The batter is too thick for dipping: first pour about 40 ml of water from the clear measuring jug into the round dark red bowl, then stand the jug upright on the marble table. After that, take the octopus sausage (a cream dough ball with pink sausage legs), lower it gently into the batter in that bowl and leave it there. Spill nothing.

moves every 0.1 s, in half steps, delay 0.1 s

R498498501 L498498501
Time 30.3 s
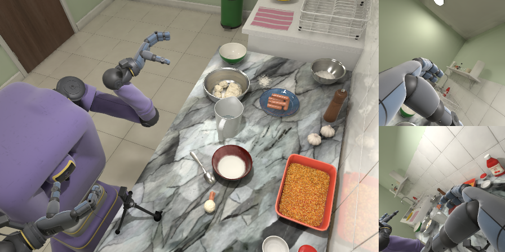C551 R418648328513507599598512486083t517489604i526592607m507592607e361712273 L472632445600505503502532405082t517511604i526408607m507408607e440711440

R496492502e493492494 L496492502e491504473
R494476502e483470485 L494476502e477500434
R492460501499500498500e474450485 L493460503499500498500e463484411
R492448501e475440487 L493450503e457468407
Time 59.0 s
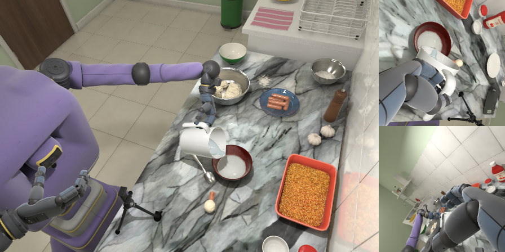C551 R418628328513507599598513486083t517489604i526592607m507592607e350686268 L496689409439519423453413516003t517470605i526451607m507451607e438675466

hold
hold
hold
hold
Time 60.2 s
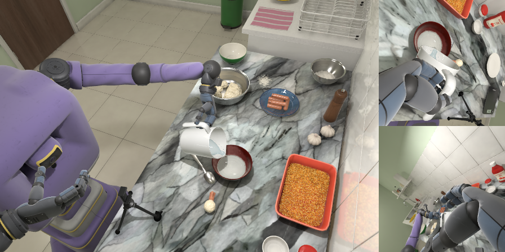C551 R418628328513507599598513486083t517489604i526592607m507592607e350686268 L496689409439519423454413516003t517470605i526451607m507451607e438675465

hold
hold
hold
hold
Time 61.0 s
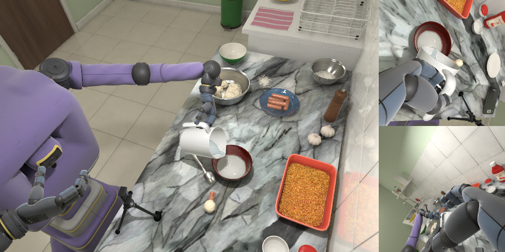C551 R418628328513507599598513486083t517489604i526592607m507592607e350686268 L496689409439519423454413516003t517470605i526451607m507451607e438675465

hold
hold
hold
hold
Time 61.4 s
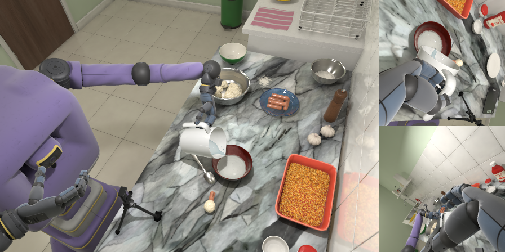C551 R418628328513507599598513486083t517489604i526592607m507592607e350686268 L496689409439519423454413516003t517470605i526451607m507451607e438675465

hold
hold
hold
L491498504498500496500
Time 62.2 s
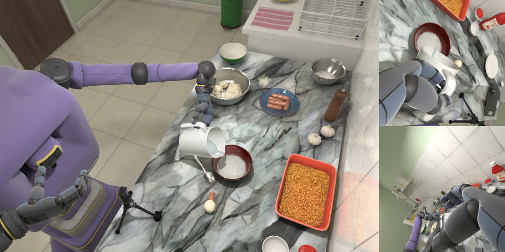C551 R418628328513507599598513486083t517489604i526592607m507592607e350686268 L492691411441521422445419520003t517470605i526451607m507451607e433681474

L477506523491496478500t506473487i500523485m500512494
L483506527490492476500
L488504529489490472500
L492504534488488470500
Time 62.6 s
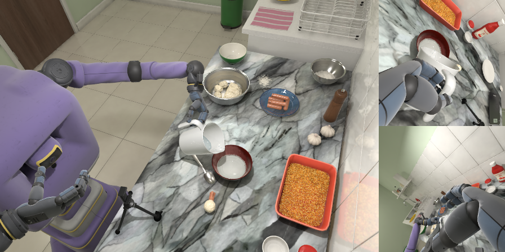C551 R418628328513507599598513486083t517489604i526592607m507592607e350686268 L488693416450525417430432522003t518470605i526451607m507451607e424686485

L496502536488486470500
L496502538490486471500e457506544
L497502536490486471500e458506539
L499506535490484470500
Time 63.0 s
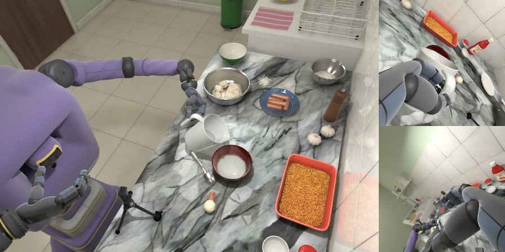C551 R418628328513507599598513486083t517489604i526592607m507592607e350686268 L489695424465528411415451519003t518470605i526451607m507451607e414688496

L501508534490484470500
L506510534492484471500
L508514531492482471500
L512516530494480470500
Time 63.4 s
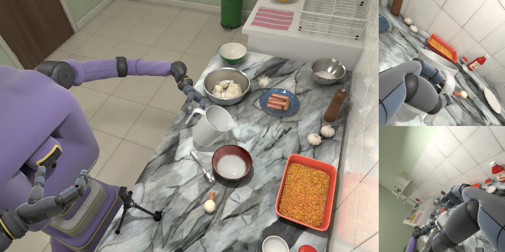C551 R418628328513507599598513486083t517489604i526592607m507592607e350686268 L491698432483528405404472509004t518470605i526451607m507451607e405693500

L516518528494480470500
L520522527495480472500
L521526526496480474500
L519526525496480476500
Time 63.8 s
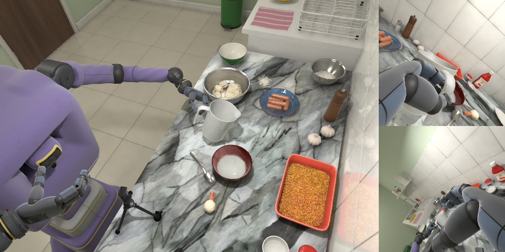C551 R418628328513507599598513486083t517489604i526592607m507592607e350686268 L496704438502526403400492495004t519471606i526451607m507451607e399702496

L515524522497482477500t502472487i500522486
L513524516497486482500
L511524511497488486500
L508522508499492492500
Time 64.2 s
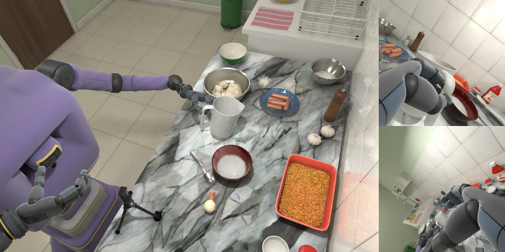C551 R418628328513507599598513486083t517489604i526592607m507592607e350686268 L500710442517522404401505484004t519471606i526451607m507451607e396710490

L504522505498494496500
L499522503498496501500
L498520501499498503500
L497518499500500504500
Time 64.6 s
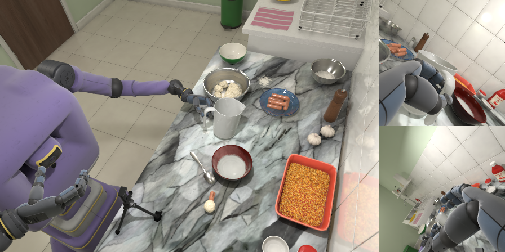C551 R418628328513507599598513486083t517489604i526592607m507592607e350686268 L501716442520522404402504481004t518470605i526451607m507451607e395712487

L497516499500500504500
L497512499500500504500
L498508501
hold
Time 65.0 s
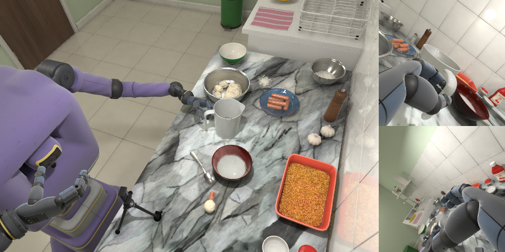C551 R418628328513507599598513486083t517489604i526592607m507592607e350686268 L501719442519522404402501481003t517470605i526451606m507451606e396712486

hold
hold
L498496501499500498500
hold
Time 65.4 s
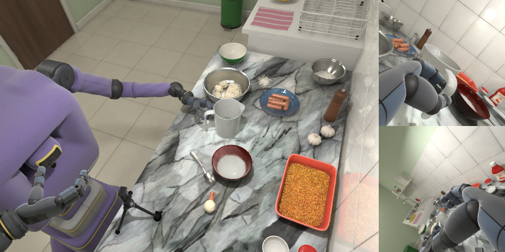C551 R418628328513507599598513486083t517489604i526592607m507592607e350686269 L501719442519522404402502481003t517470605i526451606m507451606e396713486

hold
hold
L497498499501500502500t503483494i500514493m500507497
Lt500497499i500502499m500501499
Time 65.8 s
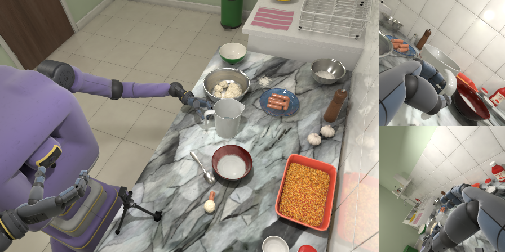C551 R418628328513507599598513486083t517489604i526592607m507592607e350686268 L501719442519522404402502481004t517471605i526451606m507451606e396713486

Lt500502500i500498500m500498500
Lt500503500i500496500m500496500
Lt500506500i500492500m500492500
L498496501t501509500i500490500m500489500
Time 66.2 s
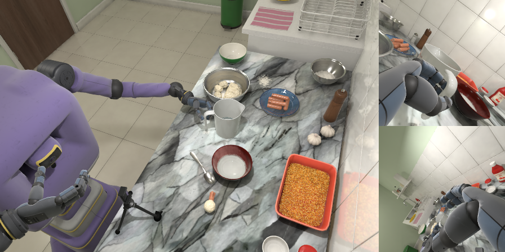C551 R418628328513507599598513486083t517489604i526592607m507592607e350686268 L501719442519522404402501481012t516475606i526447607m507447607e396712486

Lt501506500i500493500m500492500
Lm500496500
Li500499500m500499500
Lt500499500
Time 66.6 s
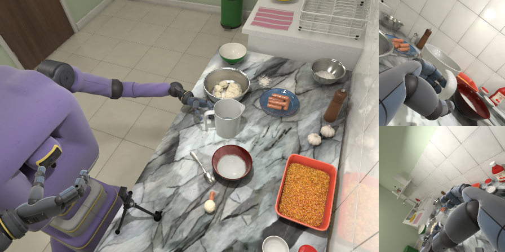C551 R418628328513507599598513486083t517489604i526592607m507592607e350686268 L501719442519522404402501481025t517481606i526440607m507440607e396712486

Li500499500
hold
hold
L496496506498500501500
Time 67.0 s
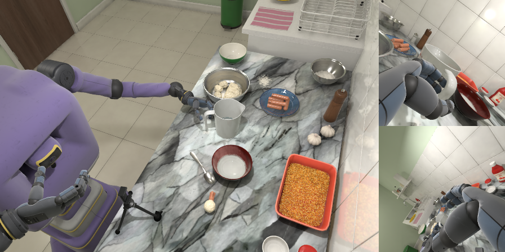C551 R418628328513507599598513486083t517489604i526592607m507592607e350686269 L501719442519522404402501481025t517480606i526440607m507440607e396712486

L493494514499500503500
L490492528
L488484539
L485474543502502499500
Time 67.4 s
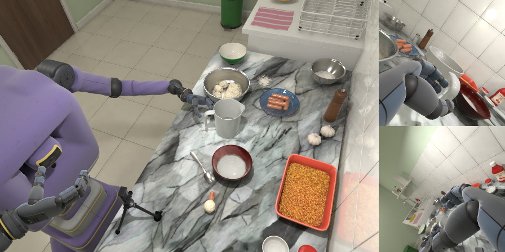C551 R418628328513507599598513486083t517489604i526592607m507592607e350686268 L500718448519522404402500481025t517480606i526439607m507439607e394711489

L482460535506504500500
L482434520513506501500
L484414502520508501500t500506500i500495500m500495500
L485414480522510500500t500518500i500483500m500483500
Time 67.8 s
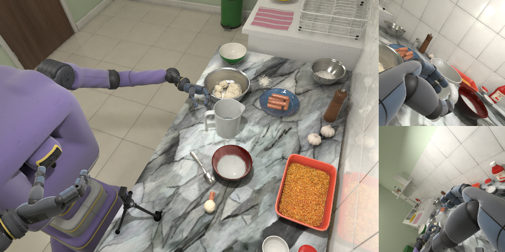C551 R418628328513507599598513486083t517489604i526592607m507592607e350686269 L497705453515531406401501485027t517481606i526438607m507438607e393702499

L488430460522510500500
L492454434520508501500e533440528
L496470411518508501500
L497482398518508501500
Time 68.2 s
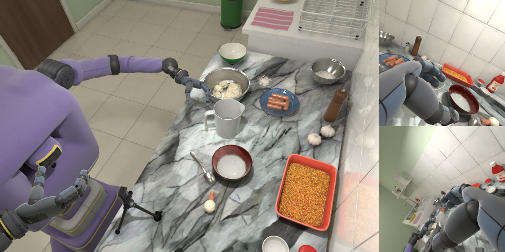C551 R418628328513507599598513486083t517489604i526592607m507592607e350686268 L495695439508545411400502492058t517497606i526423607m507423607e400689506

L500490394519508499500
L502498393517508499500
L502506393516508502500
L505514396515508500500
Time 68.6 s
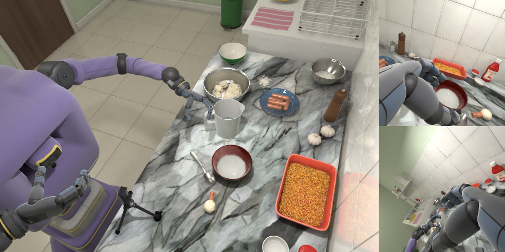C551 R418628328513507599598513486083t517489604i526592607m507592607e350686268 L495696416503557418400502499060t517498606i526422607m507422607e412689497

L506520398515506500500
L506530400515506500500
L508538404515506500500
L509546406513506499500
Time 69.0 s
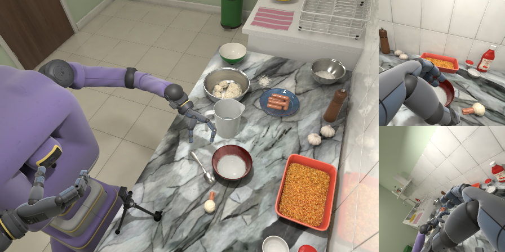C551 R418628328513507599598513486083t517489604i526592607m507592607e350686268 L498703395498566425400502504060t517498606i526422607m507422607e422696479

L511548405513506499500
L511550407513506501500
L509550407513504499500
L509546412513504499500
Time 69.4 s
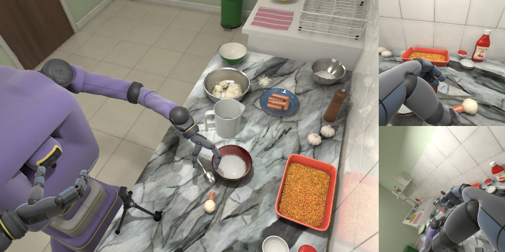C551 R418628328513507599598513486083t517489604i526592607m507592607e350686268 L500715374495573432400501508060t517498606i526422607m507422607e427700459

L509540423511504500500
L506534437509504501500
L504526451506502500500
L502516469504500498500
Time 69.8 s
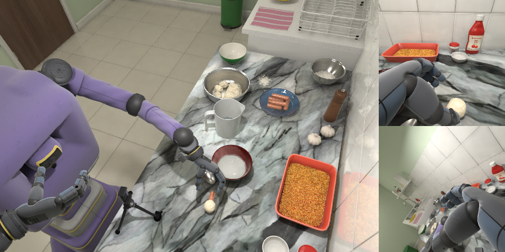C551 R418628328513507599598513486083t517489604i526592607m507592607e350686268 L502723359493578438401500511060t517498606i526422607m507422607e429699444

L499508483502500499500
L499502492
hold
hold
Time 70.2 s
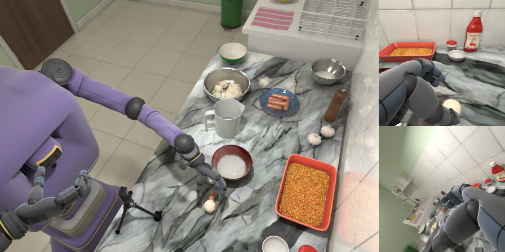C551 R418628328513507599598513486083t517489604i526592607m507592607e350686268 L503725356493578438401500512060t517498606i526422607m507422607e430699441

hold
hold
hold
L500498504
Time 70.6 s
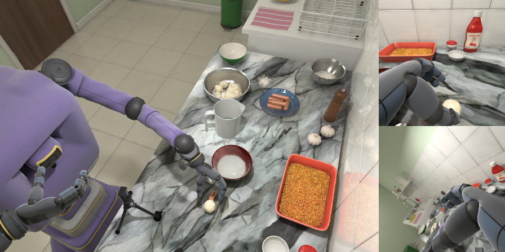C551 R418628328513507599598513486083t517489604i526592607m507592607e350686268 L503725356493578438401500511060t517498606i526422607m507422607e430699441

hold
hold
hold
L497502499t500497500i500502500m500501500
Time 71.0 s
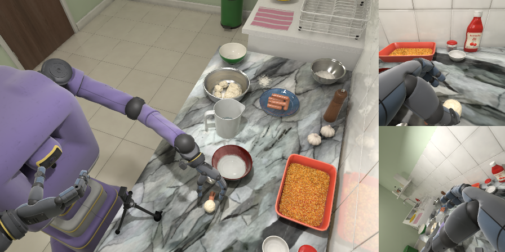C551 R418628328513507599598513486083t517489604i526592607m507592607e350686268 L503725357493578438401500511060t517498606i526422607m507422607e430699441

L497508497t500493500i500505500m500502500
L495520493t500498500i500502500m500501500
L496530491
L495534489
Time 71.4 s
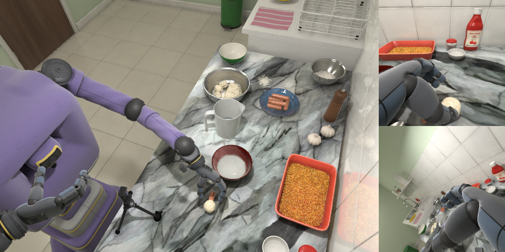C551 R418628328513507599598513486083t517489604i526592607m507592607e350686268 L503730355493578438401500512054t517494606i526424607m507424607e429700439

L494534490
L494530490
L495522493
L496512495
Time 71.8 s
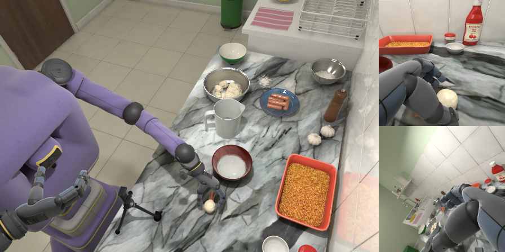C551 R418628328513507599598513486083t517489604i526592607m507592607e350686268 L502737353493578438401500512055t517495606i526424607m507424607e427701436

L497506499
L498502501
hold
hold
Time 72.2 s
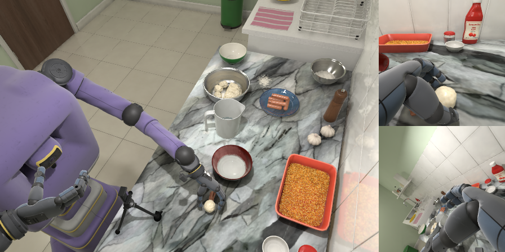C551 R418628328513507599598513486083t517489604i526592607m507592607e350686268 L502738353493578438401501512055t517495606i526424607m507424607e427701435

L498496501t500495500i500506500m500506500
Lt500489500i500512500m500512500
Lt500489500i500512500m500512500
Lt500498500i500501500m500501500
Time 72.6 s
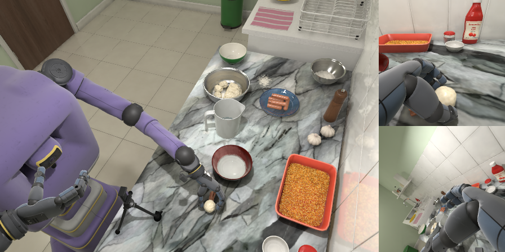C551 R418628327513507599598513486083t517489604i526592607m507592607e350686268 L502738352493578438401501511037t517487606i526434607m507434607e427701435

Lt500494499i500504499m500502499
Lt500490498i500506498m500503499
Li500508498
Lt500491499i500507499m500504500
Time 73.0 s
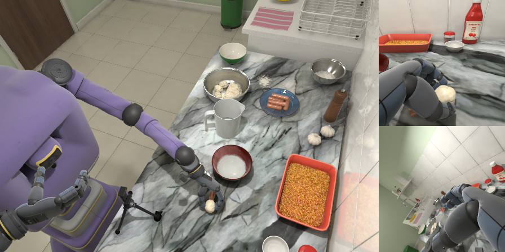C551 R418628327513507599598513486083t517489604i526592607m507592607e350686268 L502738352493578438401501512031t517483605i526436606m507436606e427701435

Lt500492499i500507499
Lt500492499m500504500
Li500506499
Lt499495499i500505499
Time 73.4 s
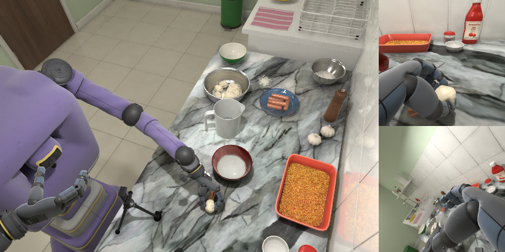C551 R418628328513507599598513486083t517489604i526592607m507592607e350686268 L502738352493578438401501512027t518481605i526438606m507438606e427701435

L499490503t499497500i500503500m500502500
L500480504
L501466508t499498500i500502500m500501500
L503452512
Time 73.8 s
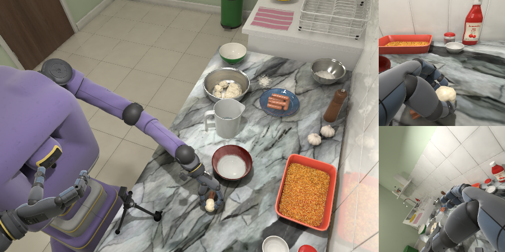C551 R418628327513507599598513486083t517489604i526592607m507592607e350686268 L503734353493578438401501511029t517483606i526438607m507438607e428700436

L507440517
L509436522502502499500t500497500
L516442533
L524454542504500500500t500497500
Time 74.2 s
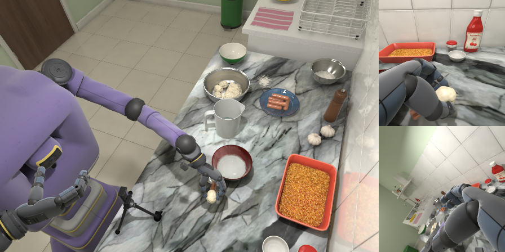C551 R418628328513507599598513486083t517489604i526592607m507592607e350686268 L505722358493579439401501512030t517484606i526438607m507438607e431697441

L532470556506500500500e519470525
L539480568508500499500i500502500
L543490578508500499500t500497499
L545494579508500499500
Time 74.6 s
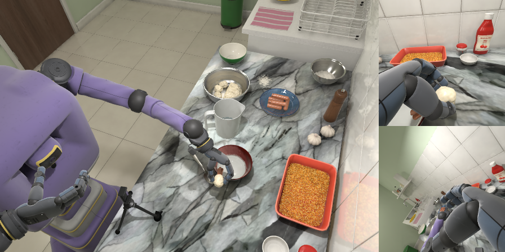C551 R418628328513507599598513486083t517489604i526592607m507592607e350686268 L514718372494582444401500512031t517484606i526438607m507438607e434691447

L543496573508500499500
L537496565507498497500
L528498553506498498500
L521496541504500498500
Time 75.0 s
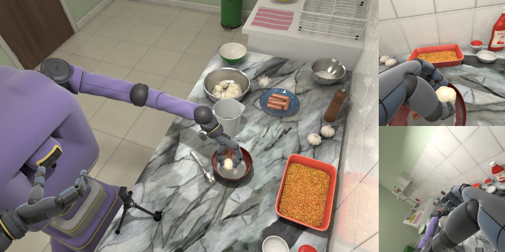C551 R418628328513507599598513486083t517489604i526592607m507592607e350686268 L523718387495585448401501511031t517485606i526438607m507438607e436687450

L513496527504500498500
L507496517
L501496508
hold
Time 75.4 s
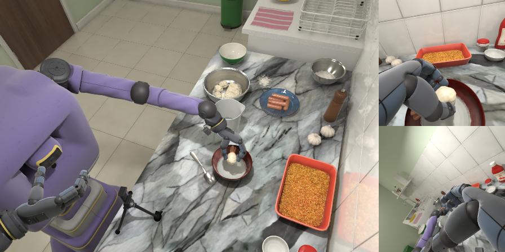C551 R418628328513507599598513486083t517489604i526592607m507592607e350686268 L525718391495586449401501511031t517485606i526438607m507438607e437686450

hold
hold
hold
L495496498
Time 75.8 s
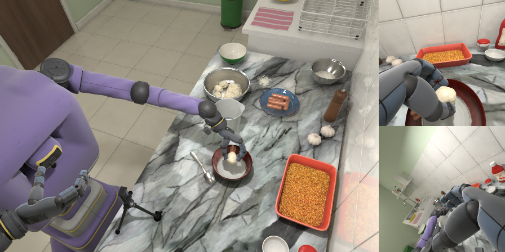C551 R418628328513507599598513486083t517489604i526592607m507592607e350686268 L525718391495586449401501511031t517485606i526438607m507438607e437686450

hold
hold
hold
L496504502
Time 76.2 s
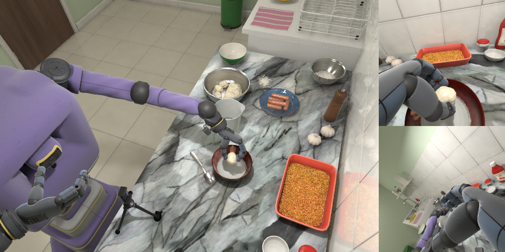C551 R418628328513507599598513486083t517489604i526592607m507592607e350686268 L525718391495586449401501511031t517485606i526438607m507438607e437686450

L496512500
L496526500
L496536500
L496538500
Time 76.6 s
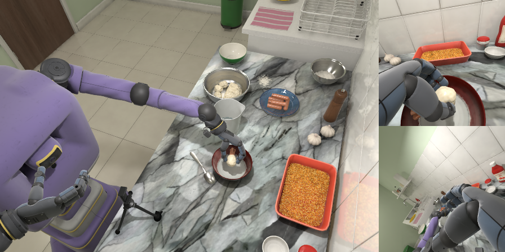C551 R418628328513507599598513486083t517489604i526592607m507592607e350686268 L525724390495586449401501511031t517485606i526438607m507438607e436688449

L496534500
L496526500
L494522502
L496518502
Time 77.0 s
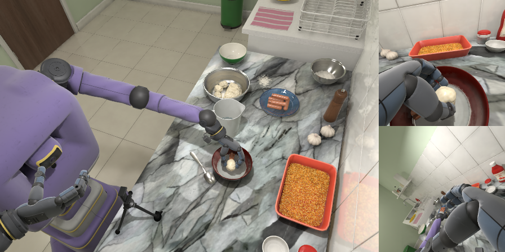C551 R418628328513507599598513486083t517489604i526592607m507592607e350686268 L525731390495586449401501511031t517485606i526438607m507438607e435690447

L496516502
L496512500
L496510500
L496506502
